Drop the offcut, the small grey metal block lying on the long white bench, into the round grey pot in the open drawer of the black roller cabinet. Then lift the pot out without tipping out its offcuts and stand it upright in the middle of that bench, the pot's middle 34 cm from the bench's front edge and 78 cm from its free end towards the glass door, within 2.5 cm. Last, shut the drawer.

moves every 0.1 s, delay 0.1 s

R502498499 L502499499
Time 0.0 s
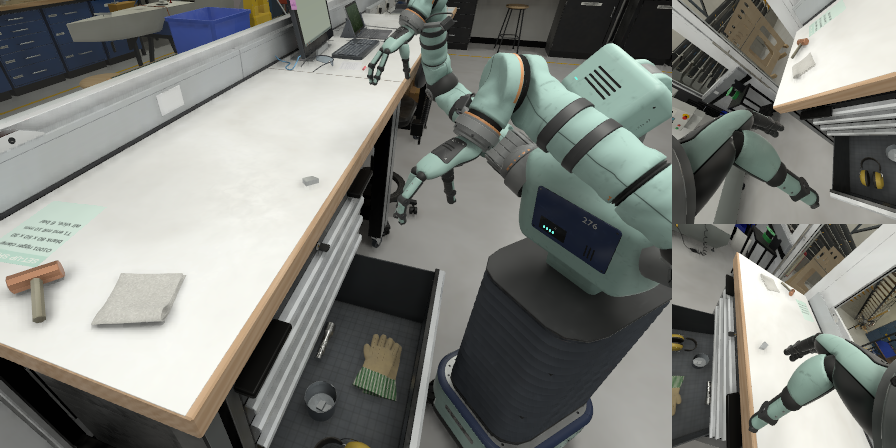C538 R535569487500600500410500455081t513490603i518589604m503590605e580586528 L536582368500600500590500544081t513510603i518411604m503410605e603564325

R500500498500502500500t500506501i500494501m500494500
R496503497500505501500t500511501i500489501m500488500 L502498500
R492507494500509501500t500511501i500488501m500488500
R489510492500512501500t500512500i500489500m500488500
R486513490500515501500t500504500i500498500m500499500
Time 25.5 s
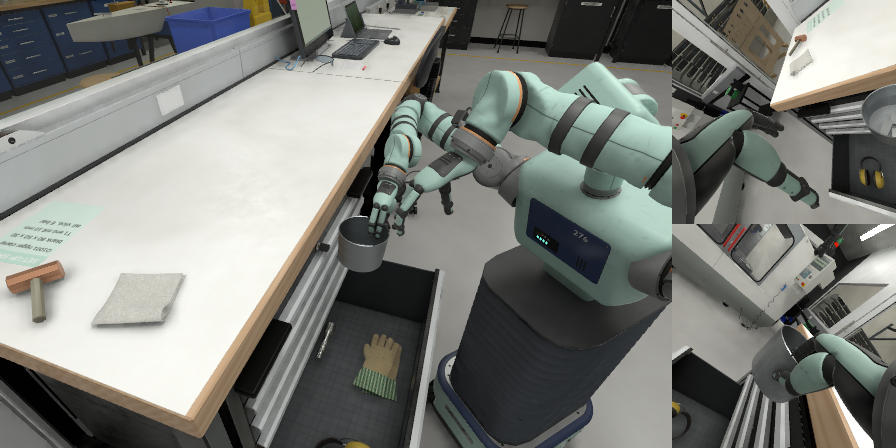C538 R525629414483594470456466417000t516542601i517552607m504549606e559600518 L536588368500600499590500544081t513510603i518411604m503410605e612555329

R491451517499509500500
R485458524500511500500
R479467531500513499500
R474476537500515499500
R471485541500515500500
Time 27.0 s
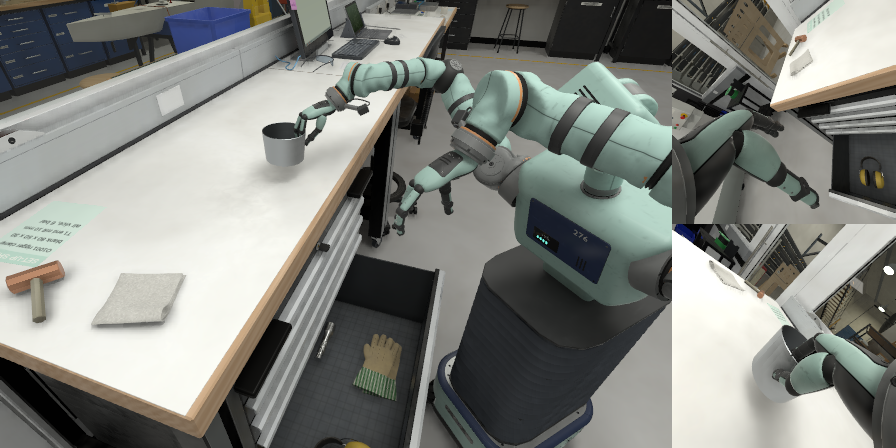C538 R480604473472595487409470471000t516542601i517552607m504549606e579577519 L536588368500600499590500544081t513510603i518411604m503410605e612555328

R469499541501515500500
R469499541502515500500
R469500542502515500500
R469501544501516500500e457553494
R469502543500516500500
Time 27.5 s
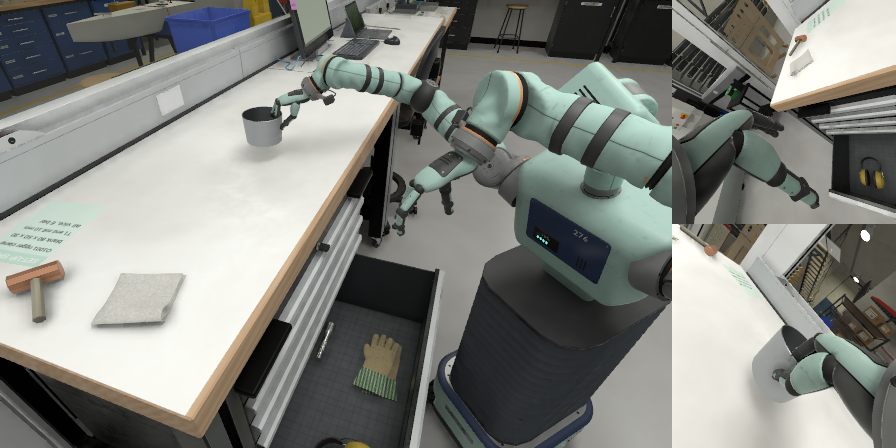C538 R460604500472596496404472500000t516542601i517552607m504549606e561596518 L536588368500600499590500544081t513510603i518411604m503410605e612555328

R469501539501515499500
R474506531502512499500
R481517519502508500500 L503499498501500500500
R488523511502505501500
R493522505502503501500 L502498500
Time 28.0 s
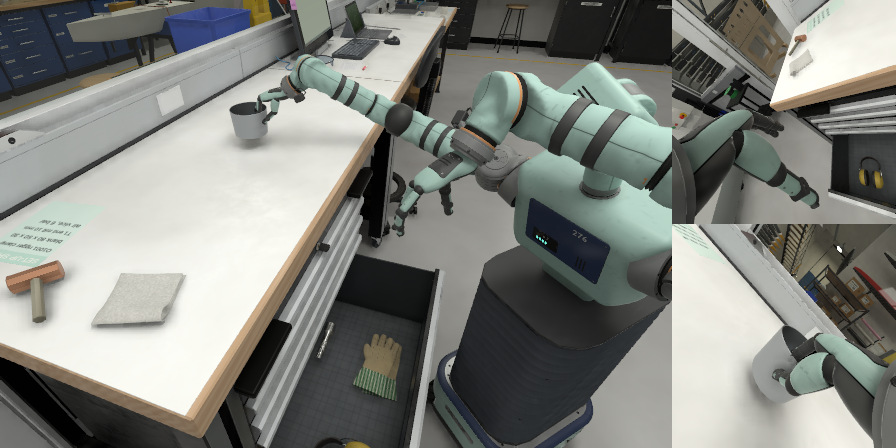C538 R447609515474596501405474517000t516542601i517552607m504549606e548604508 L536588368500600500590500544081t513510603i518411604m503410605e613555328

R497518501
R500513499
R502507498
hold
R502499499
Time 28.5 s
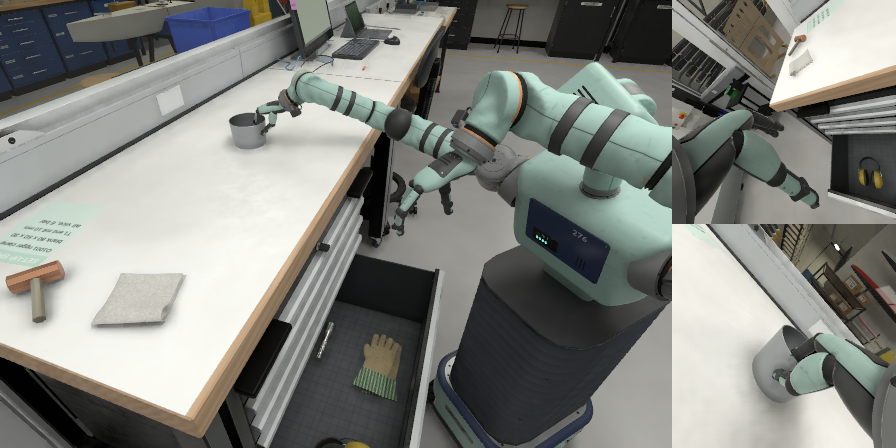C538 R445618515473596502405473518000t517543601i517552607m504549606e548607509 L536588368500600500590500544081t513510603i518411604m503410605e613555328

hold
hold
Rt494487503i500507501m500509500
Rt493483503i500507500m500508499
Rt493481503i500507500m501508499
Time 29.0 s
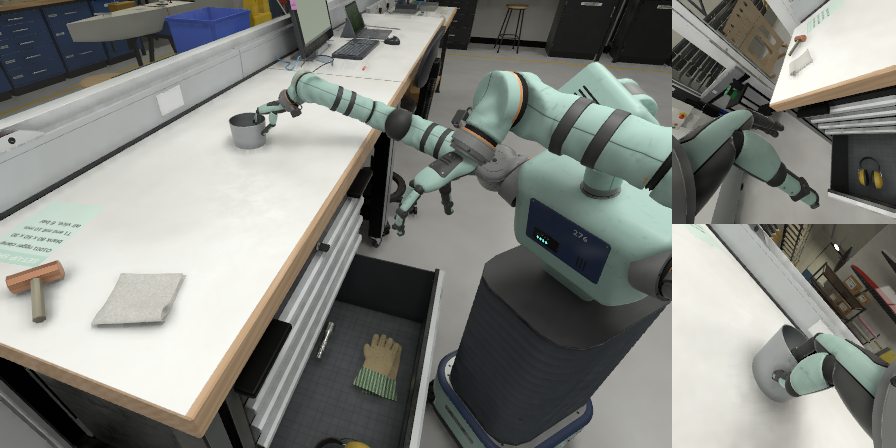C538 R445618515473596502405473518002t514539601i517554608m504552606e548608509 L536588368500600500590500544081t513510603i518411604m503410605e612555328

Rt496481501i500507499m500509499
Rt498492500i500506499m500506500
Rt499498500i500503499m499503500
Rt499502500i500499498
hold
hold
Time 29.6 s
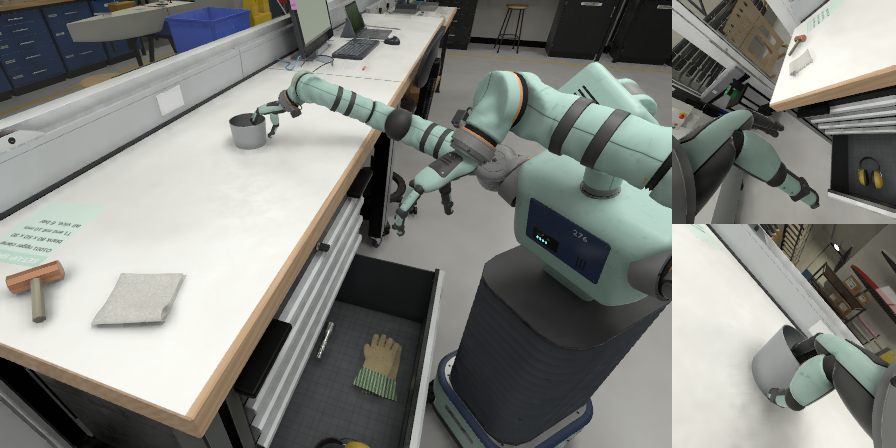C538 R445618515473596502405473518027t508522603i517561606m503561605e548608509 L536588368500600500590500544081t513510603i518411604m503410605e612555328

hold
hold
hold
R503498499
R504498499
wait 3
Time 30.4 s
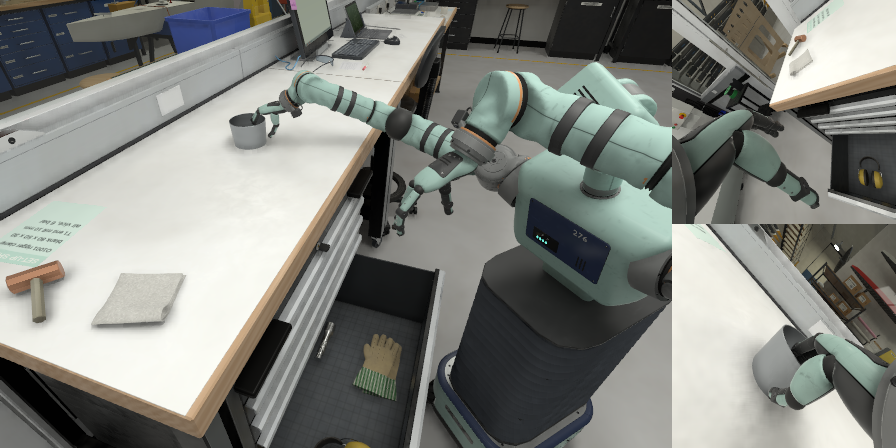C538 R445618515473596502405473518026t508522603i517561605m503561605e549608510 L536588368500600500590500544081t513510603i518411604m503410605e612555328

R503490499501500502500
R504482499501500505500
R505476499501500507500
R505473499501500507500
R504476499501500507500
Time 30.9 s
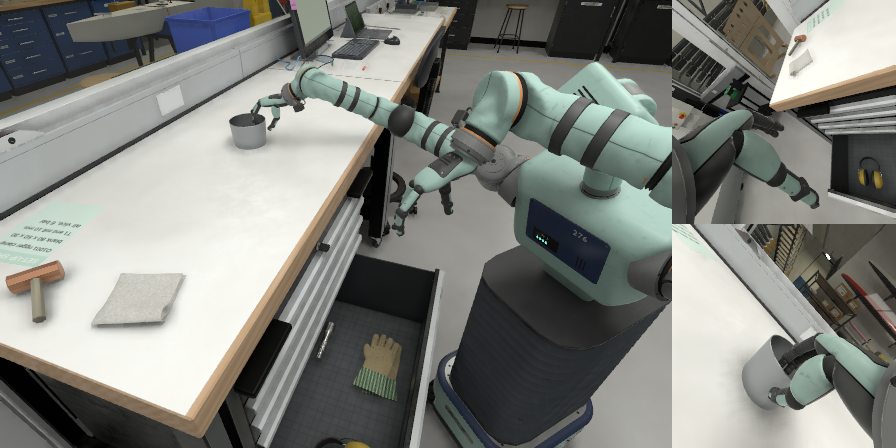C538 R446610515466594504408466518026t508522603i517561605m503561605e551606511 L536588368500600500590500544081t513510603i518411604m503410605e613555328

R504482499501500505500
R503490499
R502496500500500501500
hold
hold
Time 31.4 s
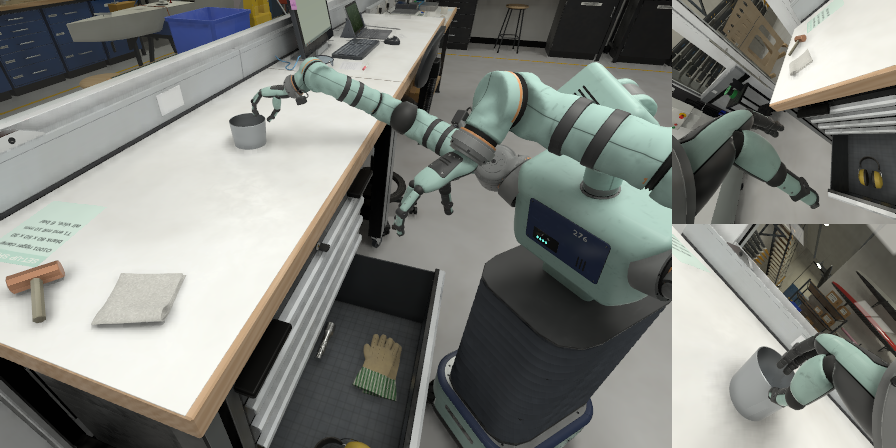C538 R446605515460592505410460517026t508522603i517561605m503561605e552604513 L536588368500600500590500544081t513510603i518411604m503410605e612555328

R507498492501498500500
R512499482501495499500
R516499473501492498500
R520499466501490497500
R525500459501488497500
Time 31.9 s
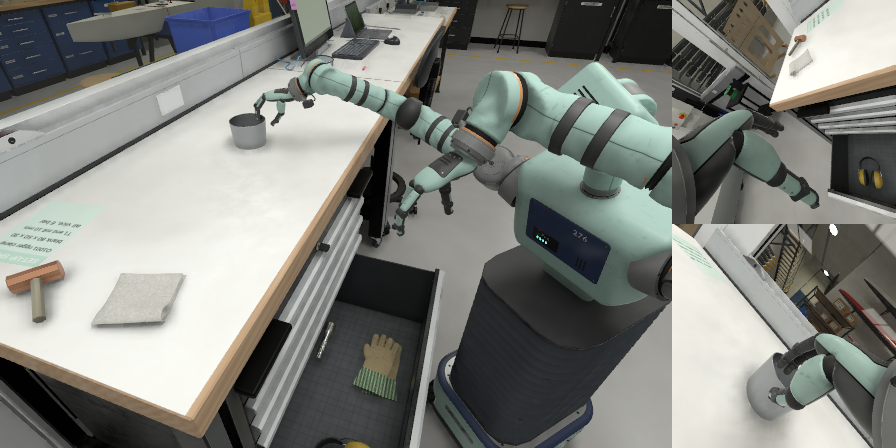C538 R451605506462592503408462509026t508522603i517561605m503561605e556602516 L536588368500600500590500544081t513510603i518411604m503410605e613555328

R528500453501486496500
R529500451500485495500
R529500451500485496500
R529501451501485496500
R529501451501485496500e496504499
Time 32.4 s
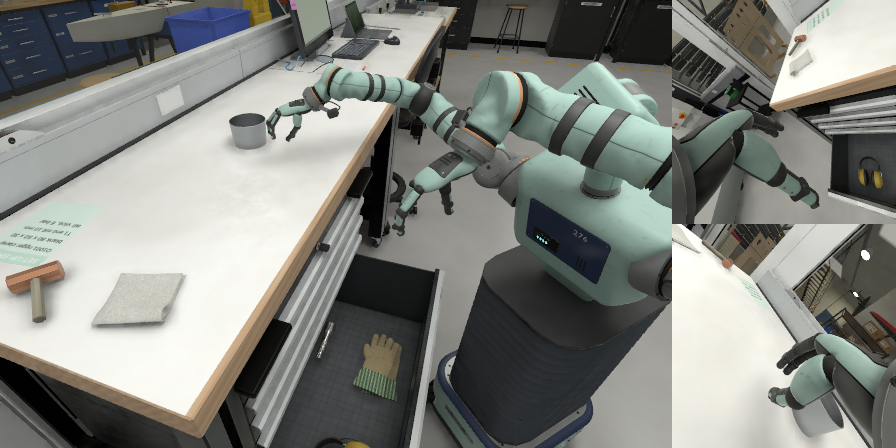C538 R465606480468595497407468484026t508522603i517561605m503561605e564593519 L536588368500600500590500544081t513510603i518411604m503410605e612555328

R528501451501485496500e490512498
R528501451501485495500
R528500451501485495500
R529500450501485496500
R529500450501485496500
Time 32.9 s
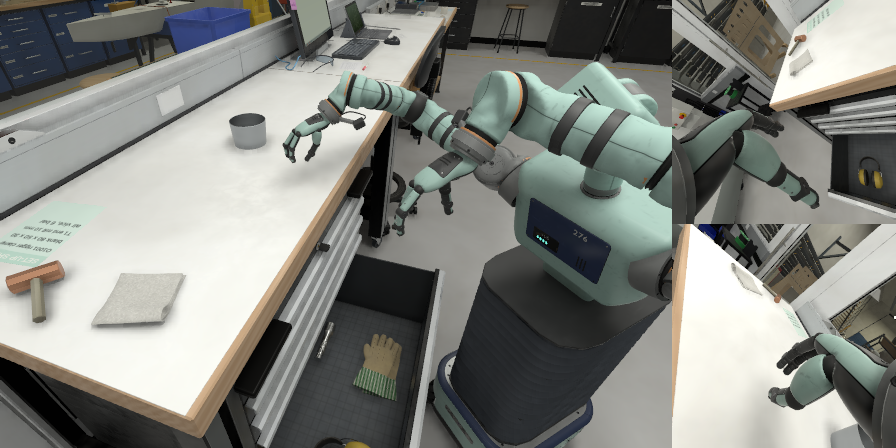C538 R482608450478597492414477455026t508522603i517561605m503561605e557600516 L536588368500600500590500544081t513510603i518411604m503410605e612555328

R529502450501485496500
R530506452501485496500
R531511454501484496500
R533517459501484497500
R535523464501484497500
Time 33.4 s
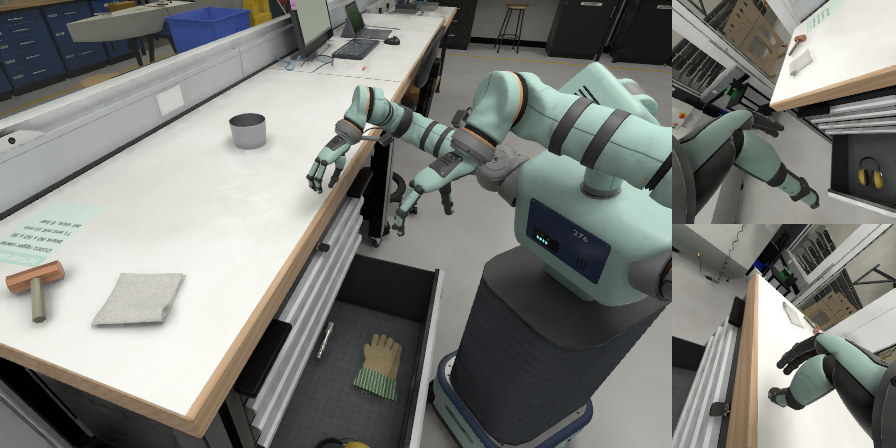C538 R499614425487599490429484432026t508522603i517561605m503561605e547606507 L536588368500600500590500544081t513510603i518411604m503410605e612555328

R535530470501485497500
R535536476501485498500
R534540483501486498500
R533542488501487498500e501525502
R532543491501488499500e502528502
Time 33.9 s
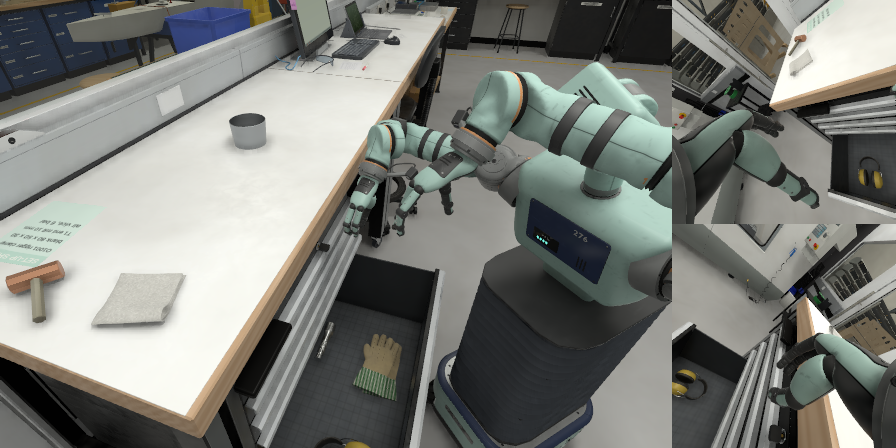C538 R516633414492599490447488416026t508522603i517561605m503561605e545613506 L536588368500600500590500544081t513510603i518411604m503410605e612555328

R531544492501488499500
R532545492501489499500
R532544491502490499500
R531544490502491499500
R530544488501492499500
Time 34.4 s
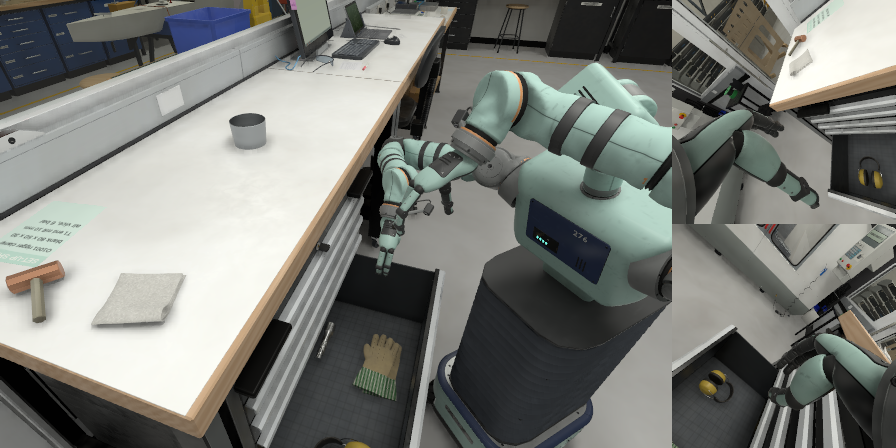C538 R534661409496600492467491406026t508522603i517561605m503561605e547632507 L536588368500600500590500544081t513510603i518411604m503410605e612556328

R530544487501494500500e506542488
R530544486501495500500e508544485
R530543485501496500500e510544483
R530543484502497501500e513544481
R529542482
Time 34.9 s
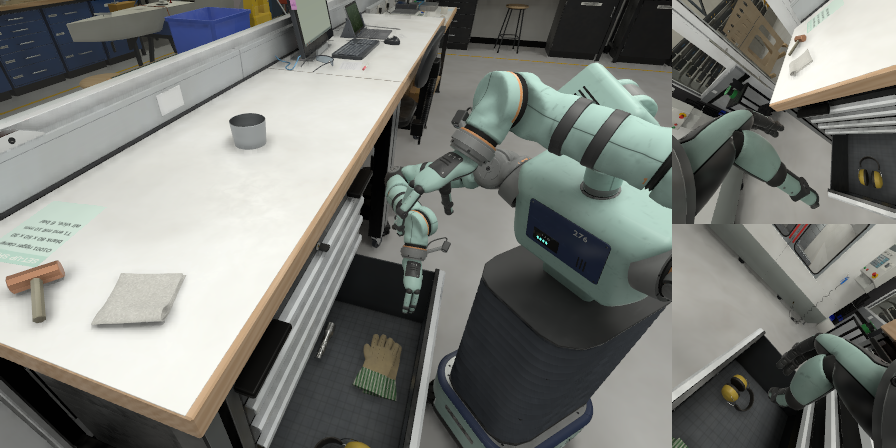C538 R549684402497600493475493403026t508522603i517561605m503561605e551651501 L536588368500600500590500544081t513510603i518411604m503410605e612556328

R529542481501499501500
R529543480501500501500
R529543479501501501500
R528542479501501501500
R527542479501501502500
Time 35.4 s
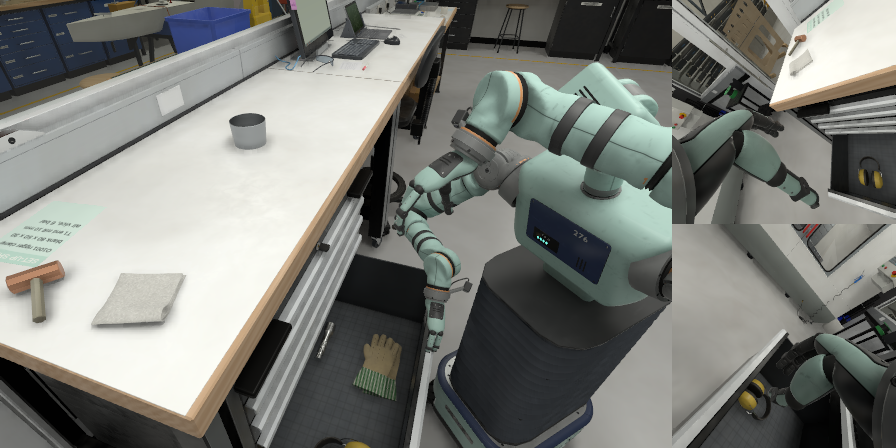C538 R566711390495600496475495403026t508522603i517561605m503561605e567677487 L536588368500600500590500544081t513510603i518411604m503410605e612555328

R526543479501502502500
R524545481
R518546486500501501500
R510545492500501501500
R503541497e506504492
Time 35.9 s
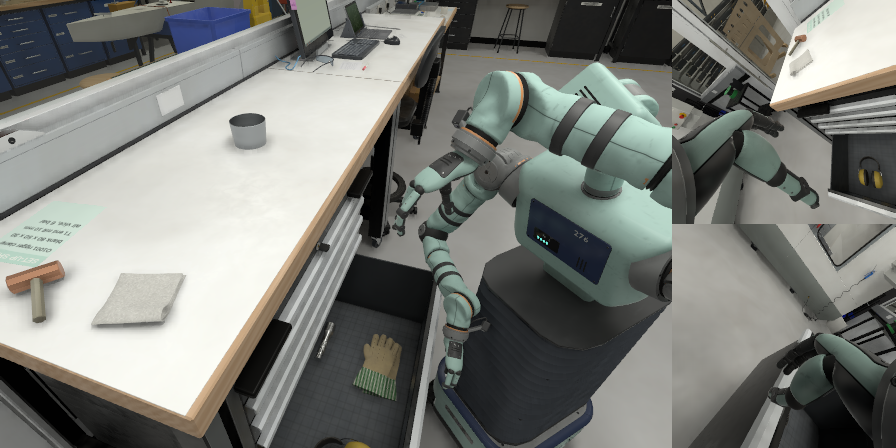C538 R577734381493600498474496404026t508522603i517561605m503561605e579686479 L536588368500600500590500544081t513510603i518411604m503410605e612556328

R499534500e500501494
R497525501
R497517501
R499508501
R500501501
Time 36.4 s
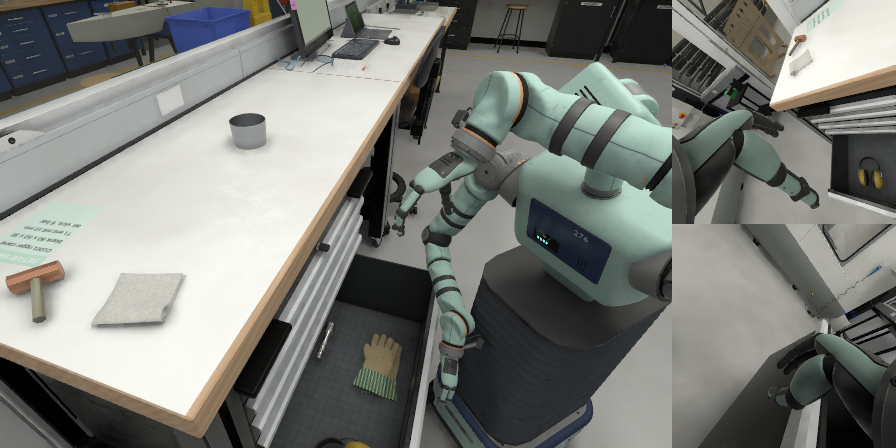C538 R576750381493600498473496404026t508522603i517561605m503561605e581688476 L536588368500600500590500544081t513510603i518411604m503410605e612555328

hold
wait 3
R500499500
R499499501
R499499501
hold
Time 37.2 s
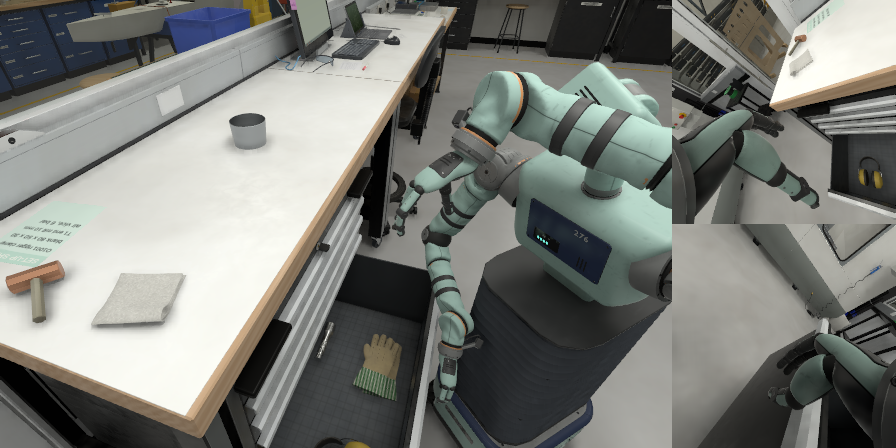C538 R576750381493600498473496404026t508522603i517561605m503561605e581688476 L536588368500600500590500544081t513510603i518411604m503410605e612555328

hold
R493499502
R486499505
R483498507
R481498507500501501500
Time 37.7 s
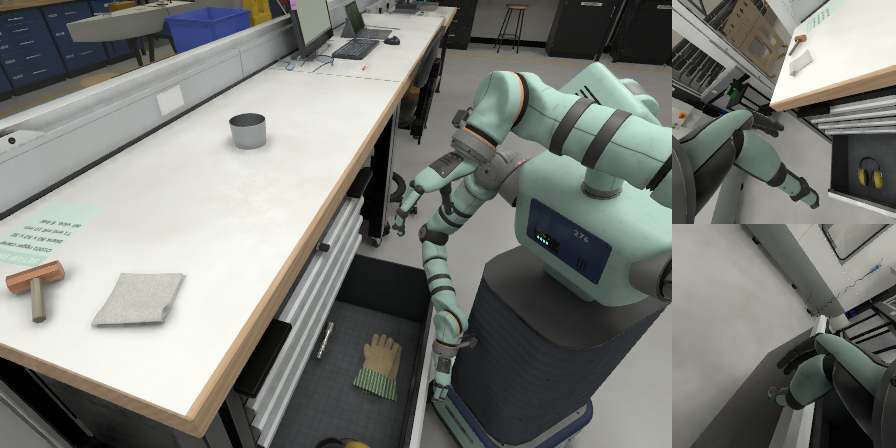C538 R571750383493600498473496404026t508522603i517561605m503561605e579687477 L536588368500600500590500544081t513510603i518411604m503410605e612555328

R476499508499503503500
R468500511498506505500
R459500515498508507500m499500500
R453500518497509508500m498500500
R449501519497510509500m497500500
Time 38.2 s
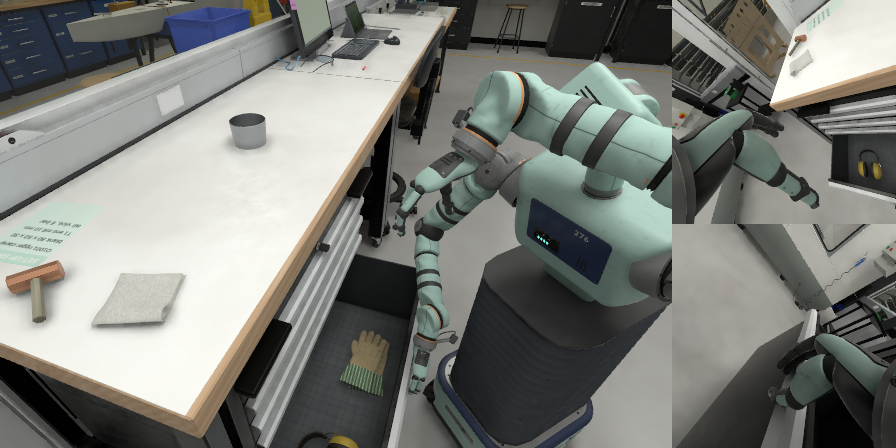C538 R554750388485599495465490407026t508522603i517561605m504561605e576684481 L536588368500600500590500544081t513510603i518411604m503410605e612556328

R448501519497511509500
R449500519497511509500m497499500e499499502
R449500520497510510500m498498500
R449500520497510510500m499498500
R450501519497511509500m501498500
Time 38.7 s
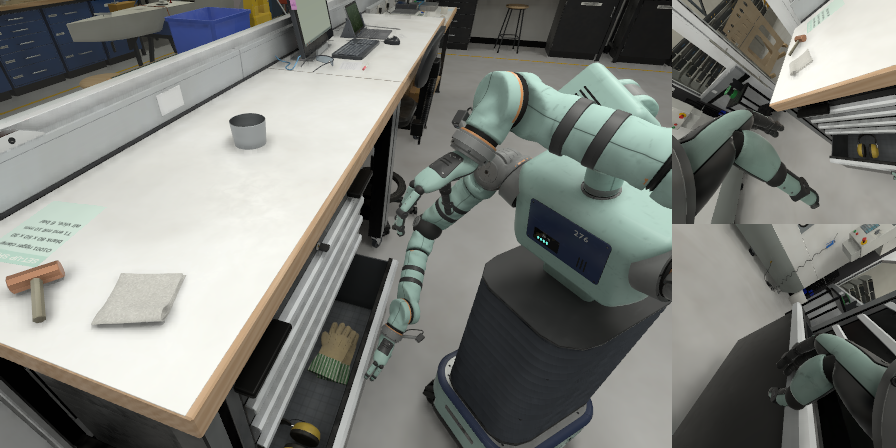C538 R526751398468595494452478415026t508522603i517561605m502561605e575683483 L536588368500600500590500544081t513510603i518411604m503410605e612556328

R456501517497509508500m502499500
R461500515498507506500m503500500
R466499513498505504500m502501500
R471499511m501503500
R477498509m498505500
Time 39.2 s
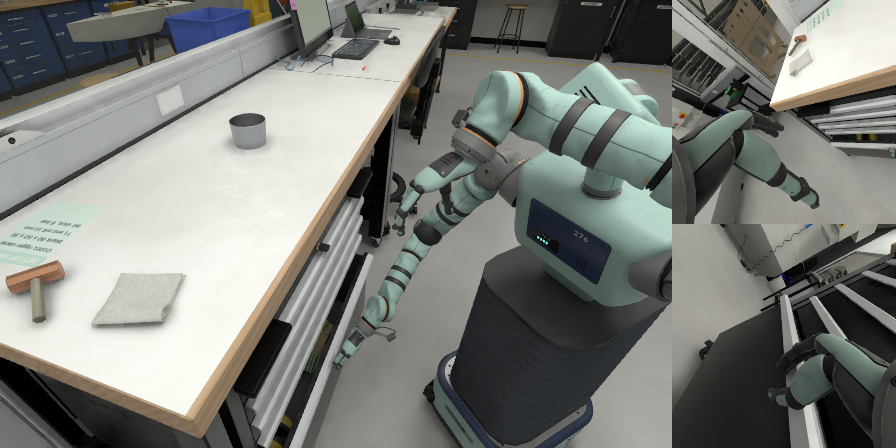C538 R502752406458590494445469423025t508522603i517561605m506560605e573684478 L536588368500600500590500544081t513510603i518411604m503410605e612556328

R482498507m495505500
R490498503m495505501
R497497501m495504501 L502498500
Rm497500501
Rm499497501
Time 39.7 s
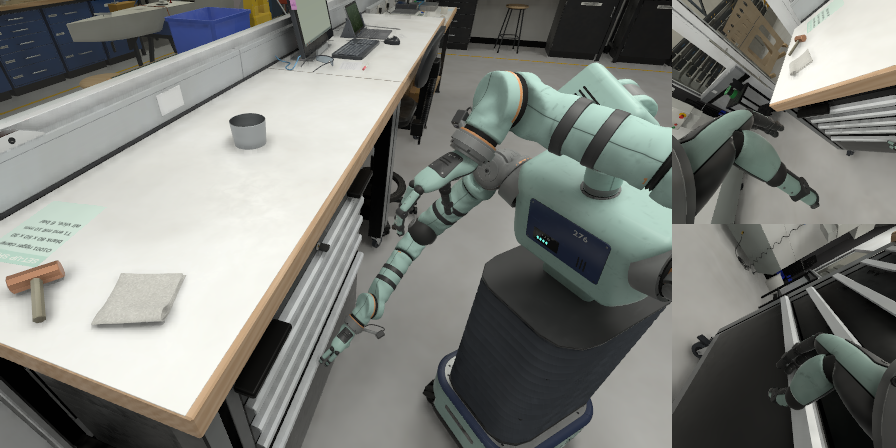C538 R496752408458590494444469423028t508522603i517561605m501564606e570682477 L536588368500600500590500544081t513510603i518411604m503410605e612555328

Rm502494500
Rm505492499
R499499501m505495498
R497498501m502501499
R496498501m499504500
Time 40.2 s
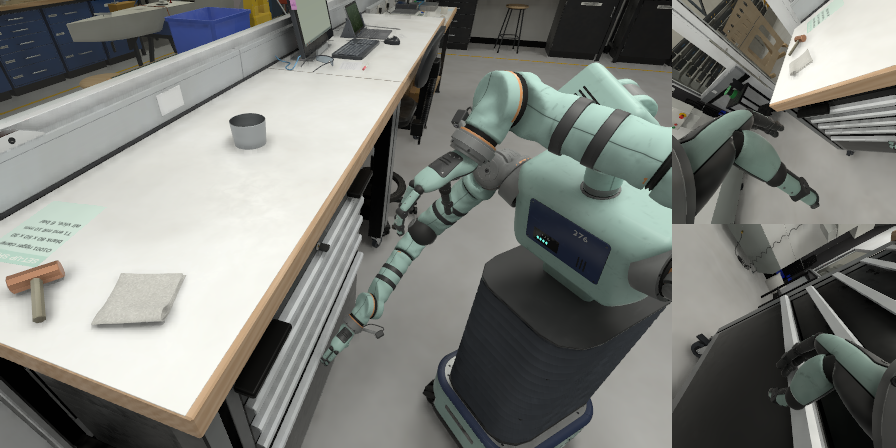C538 R496752408457590494444469423024t508522603i517561605m505557605e569682476 L536588368500600500590500544081t513510603i518411604m503410605e612555328

R496498501
R495498502m497504501
R494498502m496506501
R494497502m496508501
R495497502m498505500
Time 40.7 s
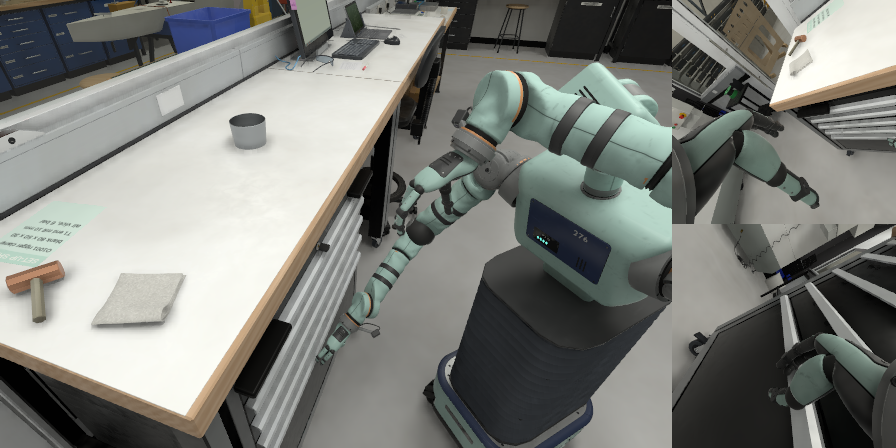C538 R493752409458590494445469423026t508522603i517561605m503560605e567681475 L536588368500600500590500544081t513510603i518411604m503410605e612555328

R501498500m499505501
Rm500507502
hold
Rm501503501
Rm501500500
Rm501498500
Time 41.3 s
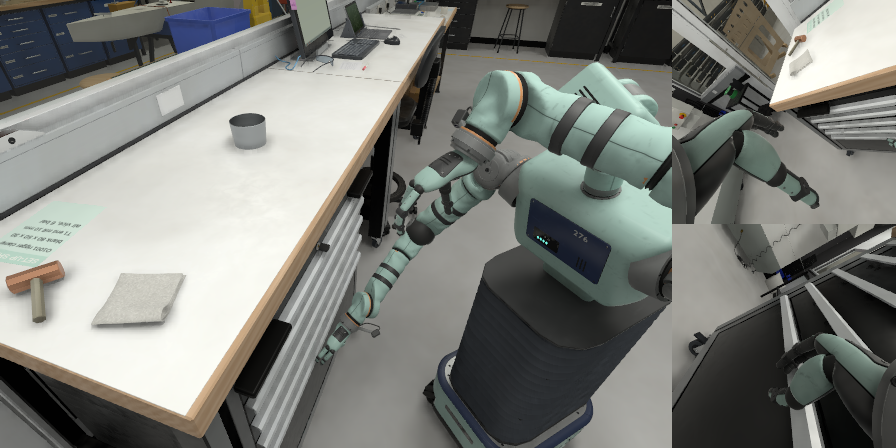C538 R493752409457590494444469423027t508522603i517561605m504564606e568681475 L536588368500600500590500544081t513510603i518411604m503410605e612555328

Rt504494501i500501500m499498499
R508497498t504489501i500507500m499504499
R516495495t504488501i500509500m499508499
R524493492m500507500
R531493489
R532493489
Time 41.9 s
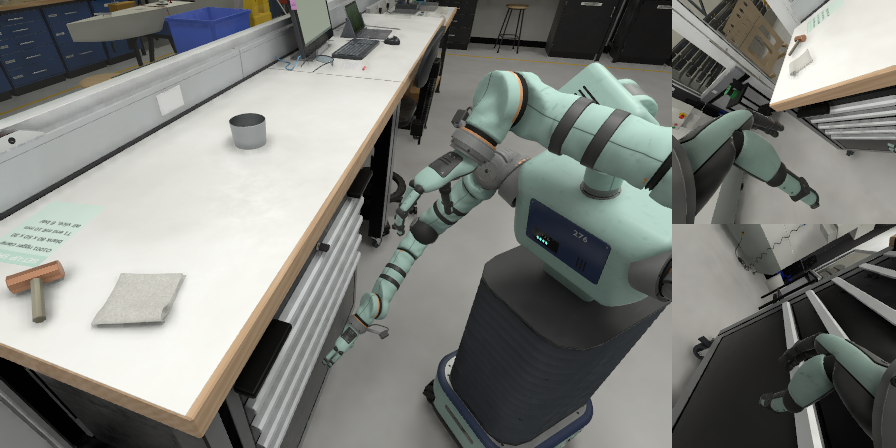C538 R503750406458590494444469423047t513510605i517569605m503570605e574684479 L536588368500600500590500544081t513510603i518411604m503410605e612555328

R530493490
R525494491
R518495493
R510497496
hold
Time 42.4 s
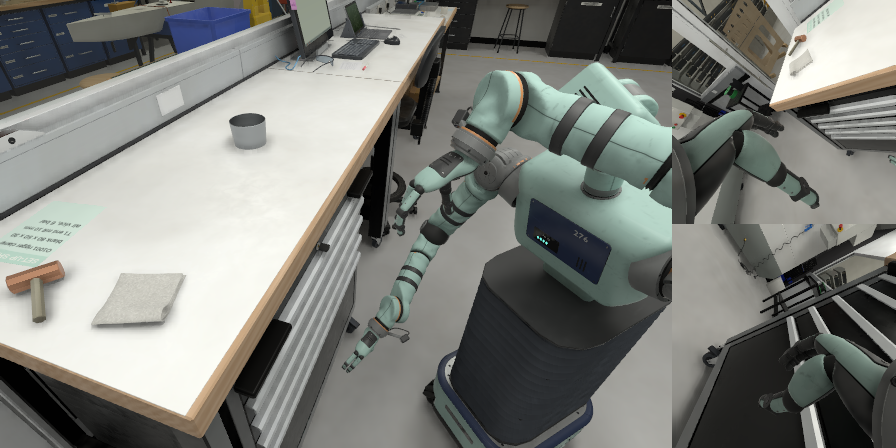C538 R514748402457590494444469423048t513509605i517570605m503570605e581686481 L536588368500600500590500544081t513510603i518411604m503410605e612555328

R501498500
hold
hold
hold
hold
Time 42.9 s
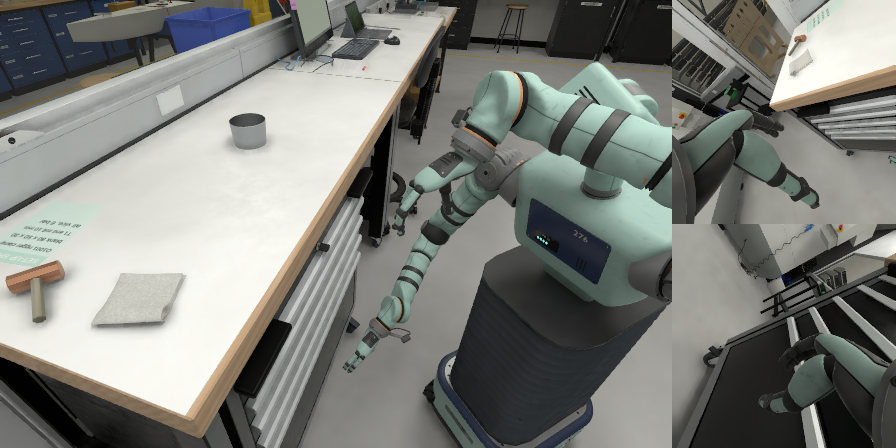C538 R514748402458590494444469423048t513509605i517570605m503570605e581687481 L536588368500600500590500544081t513510603i518411604m503410605e612555328

hold
hold
hold
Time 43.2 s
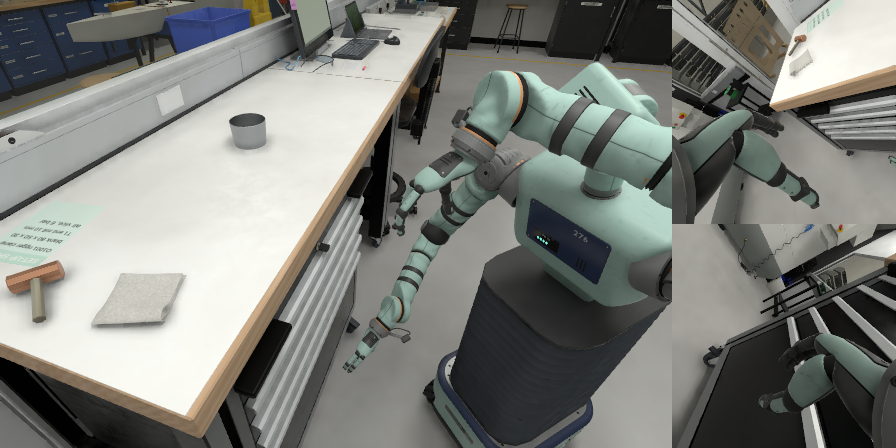C538 R514748402458590494444469423048t513509605i517570605m503570605e581687481 L536588368500600500590500544081t513510603i518411604m503410605e612555328

hold
hold
hold
hold
hold
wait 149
done
